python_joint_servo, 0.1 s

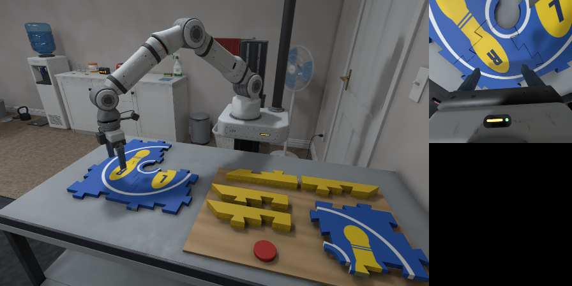R joints 34 50 74 0 55 -2, 603 -374 77, 0 -1 -100, 53 85 0, 92. Torso joints 531. Base. Camera 1198 147 502, -86 -24 -45, -27 96 0
arm.servo_j([0.602, 0.878, 1.291, -0.005, 0.968, -0.037])
arm.gripper.move(0.092)
torso.move(0.531)
base.move(0.000, 0.000, 0.000)

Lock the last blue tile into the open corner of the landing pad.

arm.servo_j([0.527, 0.805, 1.436, -0.009, 0.900, -0.256])
